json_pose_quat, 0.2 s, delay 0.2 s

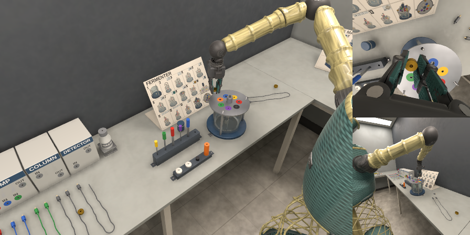R 642 -467 239, 0 0 -100, -89 -46 0, 23. Base. Camera 426 694 1112, 26 -68 -68, -94 -33 -3
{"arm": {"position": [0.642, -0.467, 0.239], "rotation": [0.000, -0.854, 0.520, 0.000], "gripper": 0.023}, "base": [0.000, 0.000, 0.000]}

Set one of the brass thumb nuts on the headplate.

{"arm": {"position": [0.641, -0.473, 0.238], "rotation": [-0.003, -0.854, 0.520, 0.001], "gripper": 0.000}}
